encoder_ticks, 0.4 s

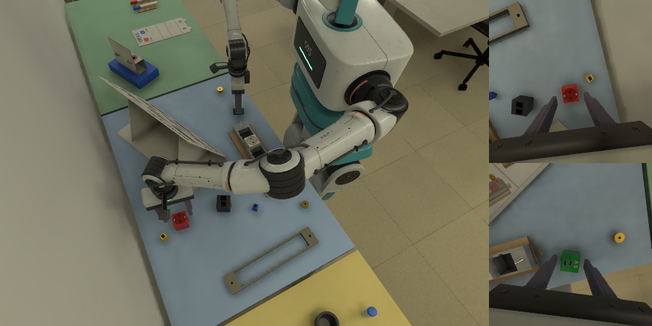R joints 97 51 -125 134 -107 66 -83, 300 -201 41, 0 0 -100, -20 -98 0, 67. L joints 95 25 -117 58 107 -71 123, 598 234 76, 1 0 -100, 100 6 1, 67. Torso joints 386. Base. Camera 490 630 947, -14 -51 -85, -97 25 1
3157,2623,630,3567,830,2800,1102,67,3126,2334,714,2712,3269,1241,3443,67,386,0,0,2048

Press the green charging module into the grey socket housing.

3157,2623,630,3568,830,2800,1102,27,3126,2334,714,2712,3269,1241,3443,67,386,0,0,2048
